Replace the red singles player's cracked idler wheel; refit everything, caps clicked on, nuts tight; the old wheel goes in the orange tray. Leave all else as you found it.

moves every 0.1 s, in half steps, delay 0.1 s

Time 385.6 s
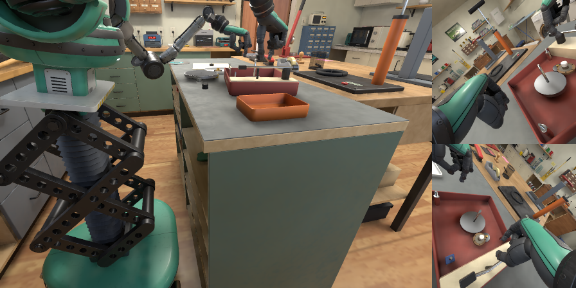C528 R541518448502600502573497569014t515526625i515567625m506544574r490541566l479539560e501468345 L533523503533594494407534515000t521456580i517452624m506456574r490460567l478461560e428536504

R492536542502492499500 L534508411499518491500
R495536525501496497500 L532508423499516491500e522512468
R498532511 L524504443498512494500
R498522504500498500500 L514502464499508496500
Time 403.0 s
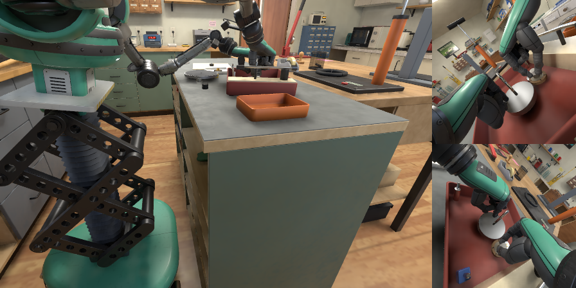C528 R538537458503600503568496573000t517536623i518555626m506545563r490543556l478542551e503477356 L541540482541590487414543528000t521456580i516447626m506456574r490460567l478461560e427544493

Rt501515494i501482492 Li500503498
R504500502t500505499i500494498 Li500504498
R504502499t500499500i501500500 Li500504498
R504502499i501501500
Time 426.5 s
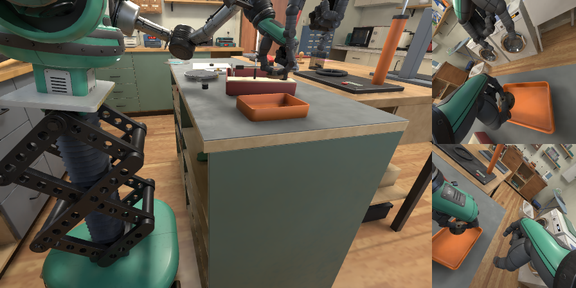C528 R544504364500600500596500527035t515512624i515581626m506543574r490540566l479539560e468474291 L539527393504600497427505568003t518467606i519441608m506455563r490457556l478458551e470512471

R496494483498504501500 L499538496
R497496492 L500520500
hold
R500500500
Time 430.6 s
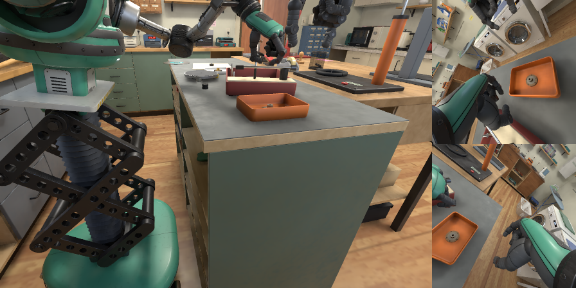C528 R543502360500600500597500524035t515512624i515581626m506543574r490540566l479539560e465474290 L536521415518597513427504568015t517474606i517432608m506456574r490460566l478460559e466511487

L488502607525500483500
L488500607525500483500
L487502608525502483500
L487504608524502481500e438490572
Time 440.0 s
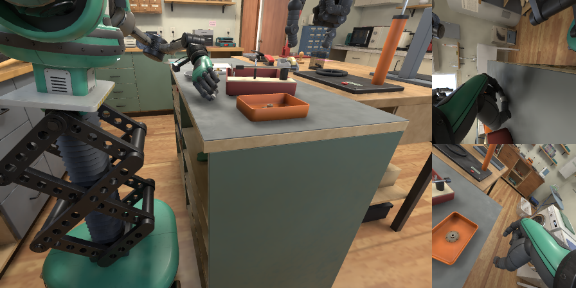C528 R543502360500600500597500524035t515512624i515581626m506543574r490540566l479539560e465474290 L500548419562577482528500596004t518467606i518442608m507455563r490457556l478458551e431519517

Lt500504501i500497500
L500496500t499506501i499493500m500501504r500502503l501502502
L500490500t500504500m500500506r500503504l501502503
L500484500i499495500m500500506r500502507l500502506
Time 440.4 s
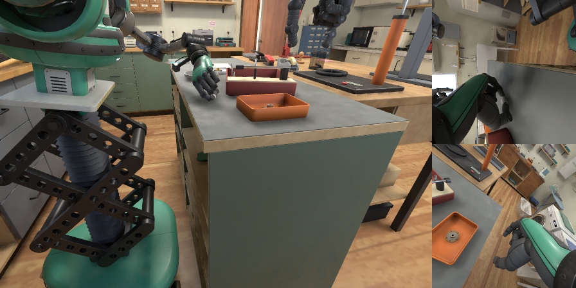C528 R543502360500600500597500524035t515512624i515581626m506543574r490540566l479539560e465474290 L500548419562577482528500596011t517472607i518437607m507455565r490458558l479459552e431519517

L500480500m500500506
L500478500m500501505r500500504
L500478500l501500502
L500480500r500500502
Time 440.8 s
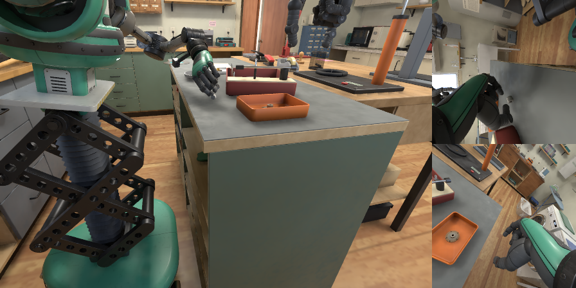C528 R543502360500600500597500524035t515512624i515581626m506543574r490540566l479539560e465474290 L500544419562577482528500596014t518473606i517433607m507456573r490460564l478461558e432518518

L500484500l501500502
Lm500500501l500500501
hold
L500500500
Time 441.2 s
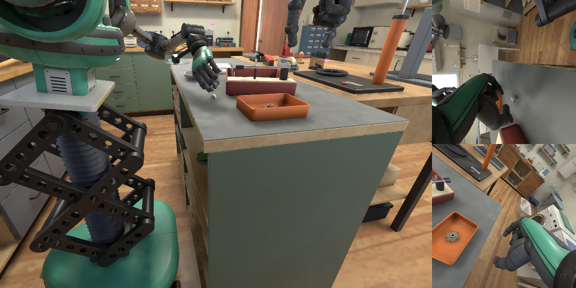C528 R543502360500600500597500524035t515512624i515581626m506543574r490540566l479539560e465474290 L500542419562577482528500596013t518473606i517433607m507456574r490460566l479461559e433517518

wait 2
L499500498500488500500i500499500
L499500498501472502500
L496502498501456502500
L498502497501444502500
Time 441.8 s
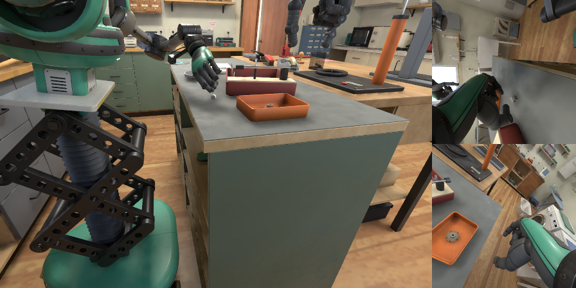C528 R543502360500600500597500524035t515512624i515581626m506543574r490540566l479539560e465474290 L500542419563577491515500599014t518473606i517432608m507456574r490460566l479461559e433518517

L498502497501434502500
L499500496500430500500
L499498496500428500500
L501500497500428500500
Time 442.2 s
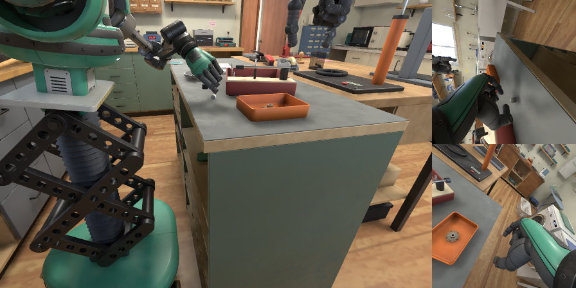C528 R543502360500600500597500524035t515512624i515581626m506543574r490540566l479539560e465474290 L500542420559578519469500595014t518473606i517432608m507456574r490460566l479461559e435527510

L502500499500428500500
L502502499501428502500
L502500499501428502500e542524409
L502500499500430500500
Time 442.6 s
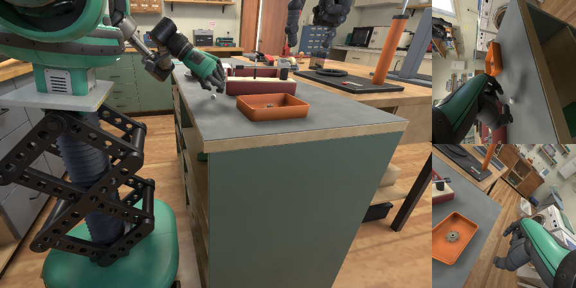C528 R543502360500600500597500524035t515512624i515581626m506543574r490540566l479539560e465474290 L500543421538579547422500562014t518473606i517432608m507456574r490460566l479461559e443537488

L502500499500438500500
L502500499500448500500e499526416
L502500499501464502500e470540417
L499502498501478502500e459540429
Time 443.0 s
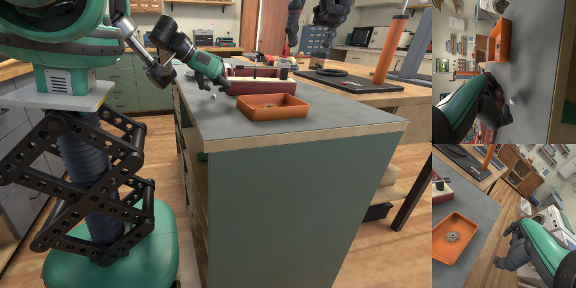C528 R543502360500600500597500524035t515512624i515581626m506543574r490540566l479539560e465474290 L500543421519580557405501531014t518473606i517432608m507456574r490460566l479461559e445540476

hold
hold
hold
L501500502
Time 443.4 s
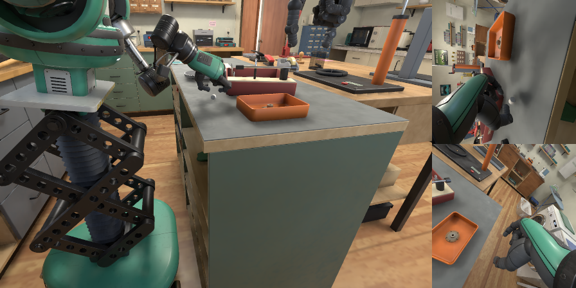C528 R543502360500600500597500524035t515512624i515581626m506543574r490540566l479539560e465474290 L500543421515580558403500525014t518473606i517432608m507456574r490460566l479461559e440545466

hold
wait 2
L497510502
L493520505
L493522505
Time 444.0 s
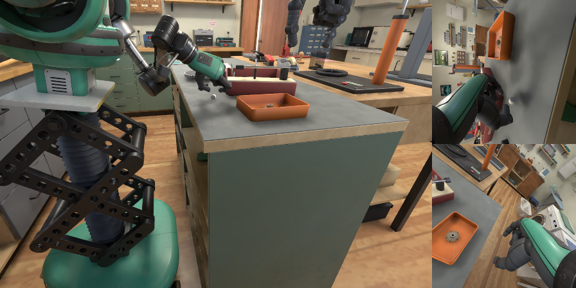C528 R543502360500600500597500524035t515512624i515581626m506543574r490540566l479539560e465474290 L500544422515580558403500525014t518473606i517432608m507456574r490460566l479461559e440546467

L497518502
L498514501
L500512500
L500508500
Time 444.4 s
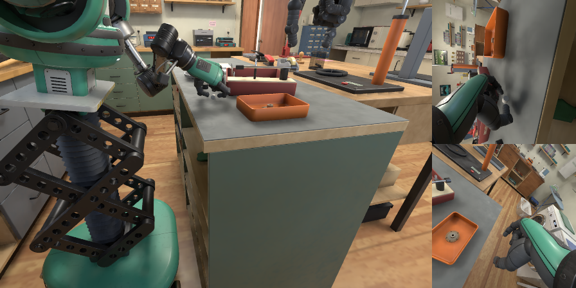C528 R543502360500600500597500524035t515512624i515581626m506543574r490540566l479539560e465474290 L499548422515580558403500525014t518473606i517432608m507456574r490460566l479461559e437547469

hold
hold
hold
Lt500495500i501505500
hold
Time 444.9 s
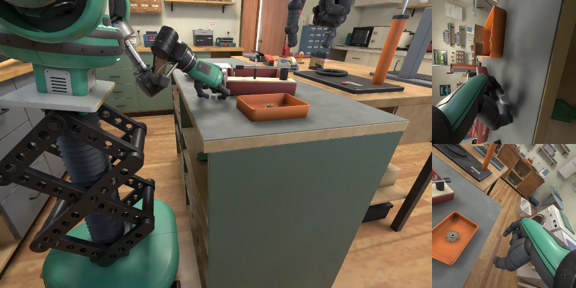C528 R543502360500600500597500524035t515512624i515581626m506543574r490540566l479539560e465474290 L499549422515580558403500525012t518472606i518433608m507456574r490460566l479461559e437547469

Li500505500
Li500505500
Lt500499500i500505500
Lt500498500i501505500
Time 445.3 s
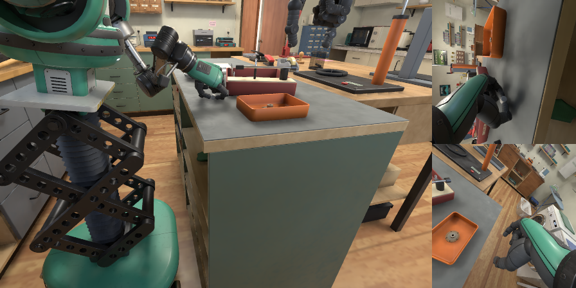C528 R543502360500600500597500524035t515512624i515581626m506543574r490540566l479539560e465474290 L499549422515580558403500525005t518468606i518439608m507456574r490460566l479461559e437547469

Lt500501500i500501500
Lt500499499i500502499m500500499
Lt501496497i501504497m500500497r500500497l500500498
Lt501494497i501505497l501500497
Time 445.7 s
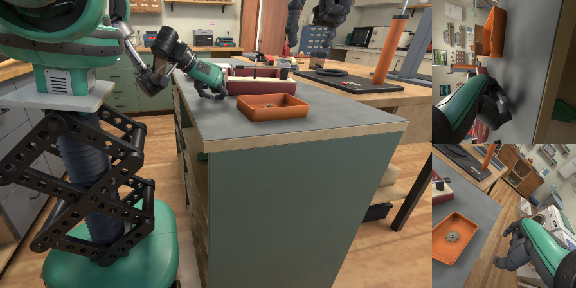C528 R543502360500600500597500524035t515512624i515581626m506543574r490540566l479539560e465474290 L499549422515580558403500525005t518468606i518441608m507456574r490460566l479461559e437547469

Lm500500497r500500497
Lt500495499i501506498m500500497r500500497l501499497
Lm500500497r500500497
Lt500495498m500500497r500500497l500500498
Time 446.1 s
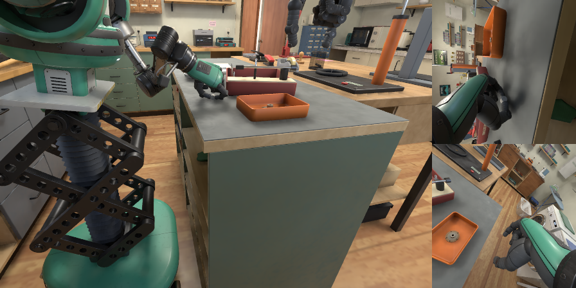C528 R543502360500600500597500524035t515512624i515581626m506543574r490540566l479539560e465474290 L499549422515580558403500525003t518467606i518442608m507456570r490460561l479460555e437547469

L500496500i501506497m500500497r500500497l500500498
L500490500
L500486500m500500497r500499498l500499498
L500486500
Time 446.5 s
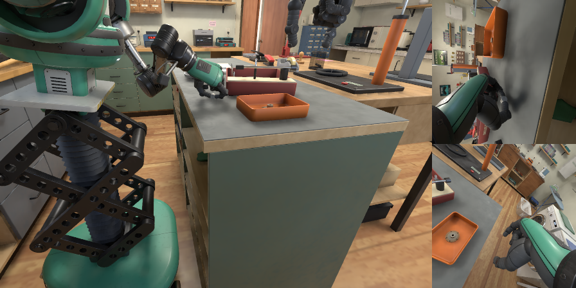C528 R543502360500600500597500524035t515512624i515581626m506543574r490540566l479539560e465474290 L499548422515580558403500525003t518466606i518442608m507456566r490460558l479460553e437547469

L500486500m500500497r499499498
L500486500
L500490500m500499498r499499499l500499499
hold
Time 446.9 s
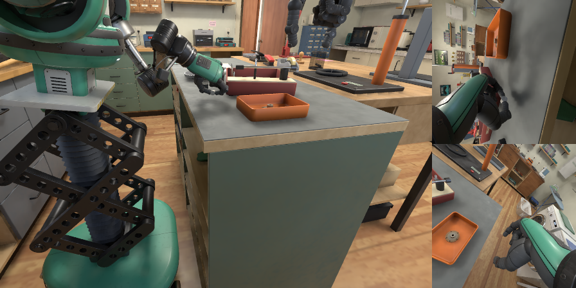C528 R543502360500600500597500524035t515512624i515581626m506543574r490540566l479539560e465474290 L499545422515580558403500525003t518466606i518442608m507456563r490458556l478459552e439546468

hold
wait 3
L498490501
L498480501498498501500
L500470500489498502500e496504476
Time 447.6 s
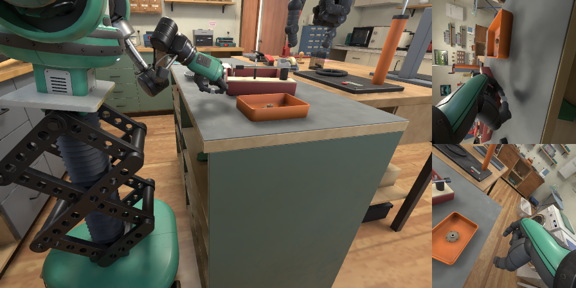C528 R543502360500600500597500524035t515512624i515581626m506543574r490540566l479539560e465474290 L499543422515580558403500525003t518466606i518442608m507455562r490458556l478458551e439546468

L502466499481498504500e484510465
L500470500473496506500e481510465
L500478500468492507500e486508469
L501484502466488506500
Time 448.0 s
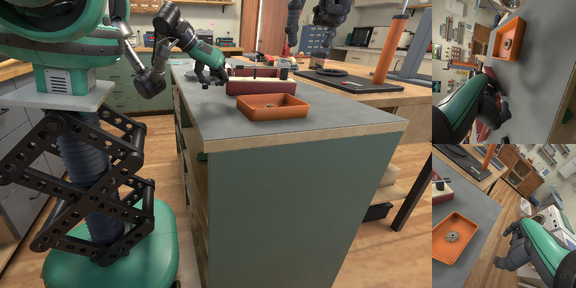C528 R543502360500600500597500524035t515512624i515581626m506543574r490540566l479539560e465474290 L499538422510588546403500522003t518466606i518442608m507455562r490458556l478458551e437547462

L501488502467484505500
L501492502469482504500
L501494502471478503500e489504483
L500496500472476502500e493502493
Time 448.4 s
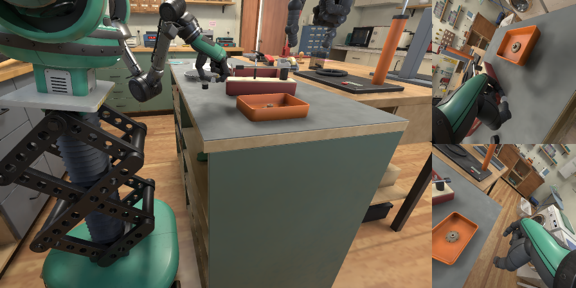C528 R543502360500600500597500524035t515512624i515581626m506543574r490540566l479539560e465474290 L499536422503597524401500511003t518466606i518442608m507455562r490458556l478458551e434549456

L500498500471476500500e493502500
L499500503473476499500e493504507
L499500503474474498500e496504512
L500500500476472497500e496502515
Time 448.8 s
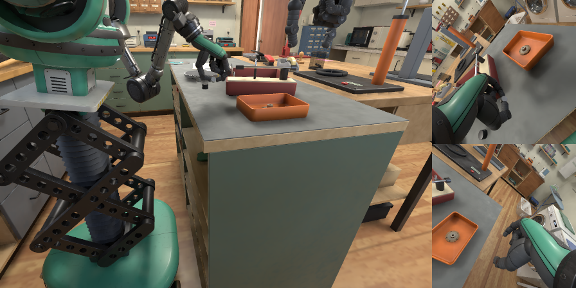C528 R543502360500600500597500524035t515512624i515581626m506543574r490540566l479539560e465474290 L499536421500600502400500490003t518466606i518442608m507455562r490458556l478458551e432550456

L500502500478470496500e494502516
L498502501478470496500e492504517
L498504501479470495500t500496498i501507496r500499499e490506517
L498504501480470492500
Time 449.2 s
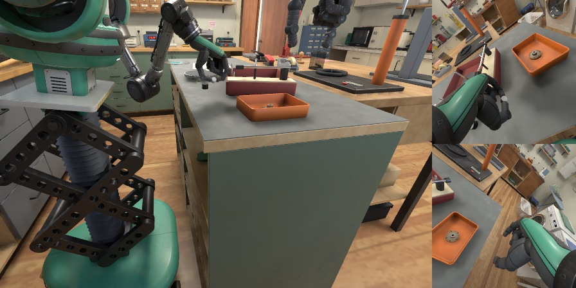C528 R543502360500600500597500524035t515512624i515581626m506543574r490540566l479539560e465474290 L499536420504599488404500472003t518466606i518442608m507455562r490458556l478458551e431550459

L500504500480470492500
L500504500482470491500e476510492
L498506501484468491500e482506502
L498506501484468491500
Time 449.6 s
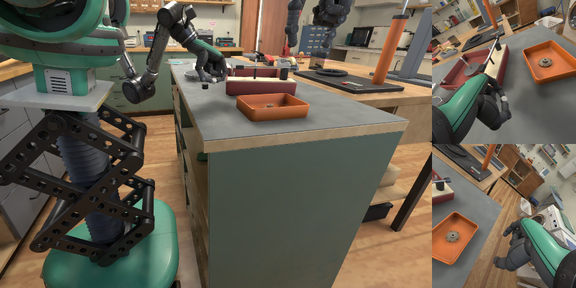C528 R543502360500600500597500524035t515512624i515581626m506543574r490540566l479539560e465474290 L499537420515596475414500449003t518467606i518442608m507455562r490457556l478458551e426552459

L497506499483468490500
L499508498485468489500
L499510498487468487500
L499510498489468488500e477506494
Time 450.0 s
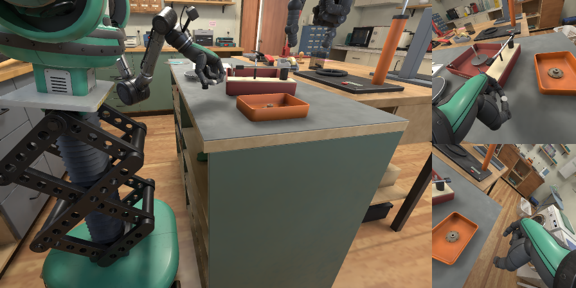C528 R543502360500600500597500524035t515512624i515581626m506543574r490540566l479539560e465474290 L500538420527591470426500432003t518467606i518442608m507455562r490457556l478458551e421553458

L499512498491466487500e479504495
L499514498491466487500e480504492
L499516498491468487500
L497520499492472488500
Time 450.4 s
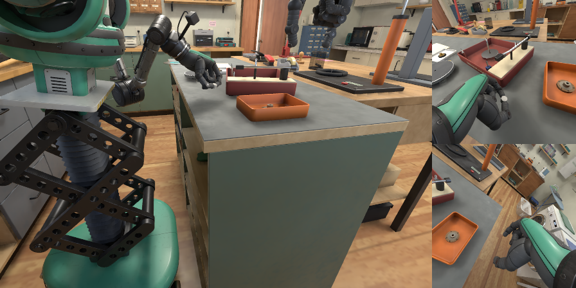C528 R543502360500600500597500524035t515512624i515581626m506543574r490540566l479539560e465474290 L500541420543586472445500417003t518467606i518442608m507455562r490457556l478458551e416554456

L497524499495476489500
L500524500498484494500
L500522500499492498500
L500516500
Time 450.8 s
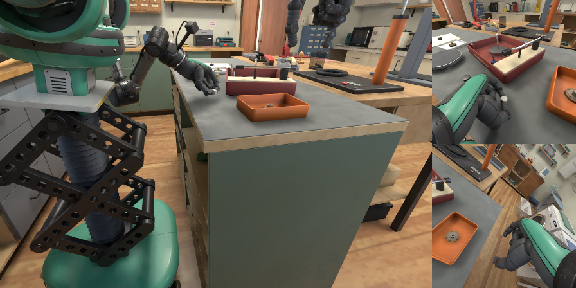C528 R543502360500600500597500524035t515512624i515581626m506543574r490540566l479539560e465474290 L500546420552582476458500409003t518467606i518442608m507455562r490457556l478458551e412555455

L500512500
L500508500
L498508501
L498506501
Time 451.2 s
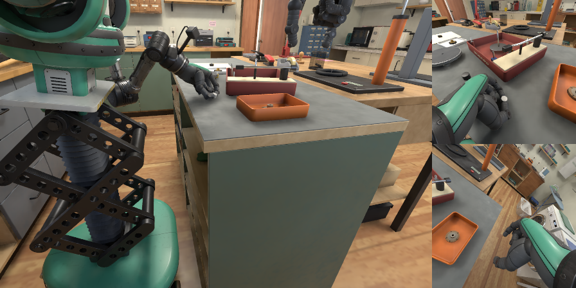C528 R543502360500600500597500524035t515512624i515581626m506543574r490540566l479539560e465474290 L500548420552582476458500409003t518467606i518442608m507455562r490457556l478458551e411555456

L500504500
L500502500
L500502500
hold
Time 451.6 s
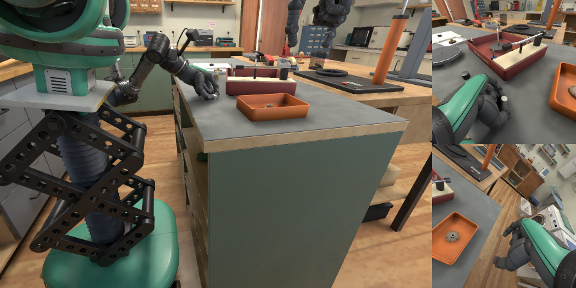C528 R543502360500600500597500524035t515512624i515581626m506543574r490540566l479539560e465474290 L500549420552582476458500409003t518467606i518442608m507455562r490457556l478458551e410555456

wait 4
L500502500
hold
L500502500
hold
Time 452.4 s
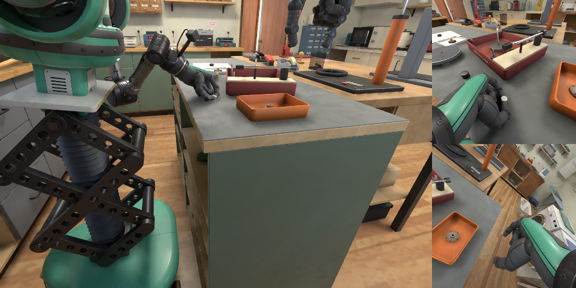C528 R543502360500600500597500524035t515512624i515581626m506543574r490540566l479539560e465474290 L500550420552582476458500409003t518467606i518442608m507455562r490457556l478458551e410555456

hold
L500502500
L500504500
hold
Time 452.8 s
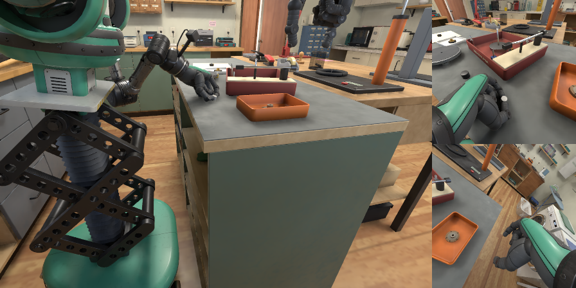C528 R543502360500600500597500524035t515512624i515581626m506543574r490540566l479539560e465474290 L500550420552582476458500409003t518467606i518442607m507455562r490457556l478458551e410555456

hold
L500502500t500498499i501503498
L500500500t499500500i500501500
Lt500501500i500499500
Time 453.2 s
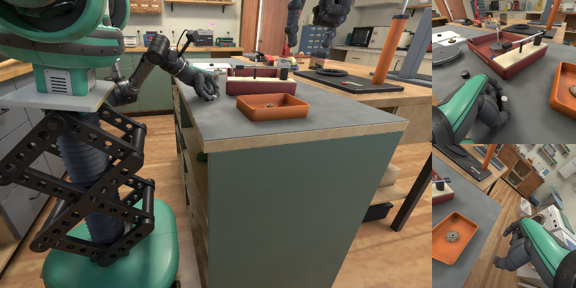C528 R543502360500600500597500524035t515512624i515581626m506543574r490540566l479539560e465474290 L500550420552582476458500409003t518467606i518442607m507455562r490457556l478458551e410555456

Lt500502500i500498500
Lt500503500i500498500
Lt500504501i499497500
Lt499509502i498491500m500501504r500501504l500501503
